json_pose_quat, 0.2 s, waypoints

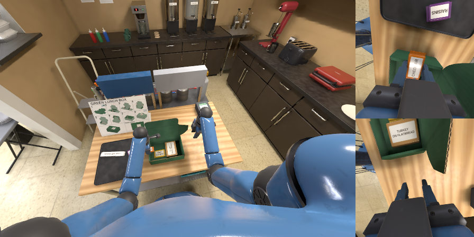R 497 -212 164, 1 17 -99, 100 -1 0, 38. L 466 124 111, 0 0 -100, 100 4 0, 39. Base. Camera 104 -14 896, 60 -12 -79, -19 -98 0
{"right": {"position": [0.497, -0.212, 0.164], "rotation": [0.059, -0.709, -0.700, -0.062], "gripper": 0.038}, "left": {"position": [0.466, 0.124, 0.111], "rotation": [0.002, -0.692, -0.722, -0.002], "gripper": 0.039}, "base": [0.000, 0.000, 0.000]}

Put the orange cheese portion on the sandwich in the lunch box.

{"right": {"position": [0.497, -0.212, 0.165]}, "left": {"position": [0.466, 0.069, 0.111], "rotation": [0.002, -0.698, -0.716, -0.002], "gripper": 0.034}}
